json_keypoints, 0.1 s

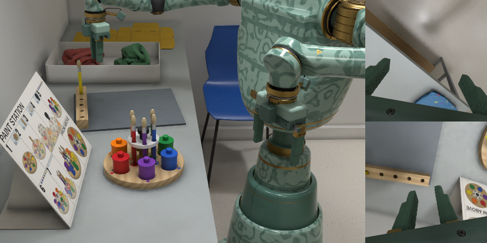R 488 -415 259, 2 1 -100, -1 100 0, 28. L 410 370 272, 1 0 -100, 0 100 0, 110. Base. Camera 1136 1109 843, -49 -75 -45, -84 54 1
{"right": {"points": [485.7, -415.3, 378.7, 488.4, -438.7, 258.6, 487.8, -390.6, 258.9]}, "left": {"points": [408.7, 370.1, 391.8, 409.8, 434.7, 271.6, 409.8, 304.7, 272.1]}, "base": [0.0, 0.0, 0.000]}

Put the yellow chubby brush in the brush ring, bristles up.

{"right": {"points": [481.8, -470.0, 377.8, 482.0, -493.6, 257.7, 485.0, -445.6, 257.9]}, "left": {"points": [408.5, 370.1, 391.9, 409.6, 434.8, 271.8, 409.5, 304.8, 272.1]}, "base": [0.1, -0.1, 0.000]}
